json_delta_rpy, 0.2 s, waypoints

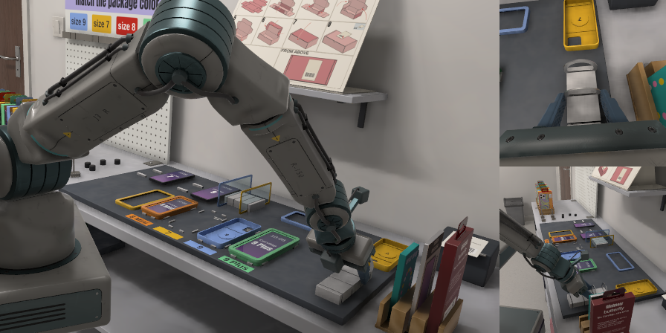R 611 -184 807, 59 27 -77, 41 -91 0, 54. Base. Camera 16 -801 1223, 48 84 -26, 88 -47 9

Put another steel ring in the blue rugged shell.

{"arm": {"position": {"x": -6.0, "y": 13.3, "z": 25.1}, "rotation": {"roll": -1.6, "pitch": 4.1, "yaw": -4.2}, "grip": 0.47}, "base": {"forward": -0.1, "left": 0.0, "turn_left": 0.0}}
